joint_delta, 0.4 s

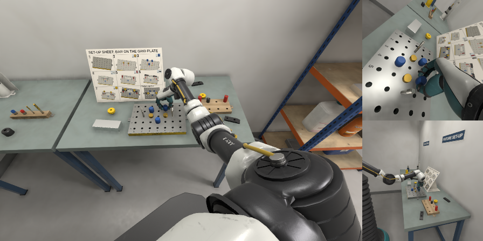R joints 43 19 56 45 -79 -57, 600 -328 58, 0 0 -100, 70 72 0, 21, tips 15 28 124, 23 63 125, 6 64 126, -10 43 56, -22 42 51. Torso joints 441. Base. Head -35 50. Camera 56 -49 679, 52 -37 -77, -58 -81 0

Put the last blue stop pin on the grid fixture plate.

R502497478500515486486t502520494i499492498m500489496r500500500l501500500 B500500500
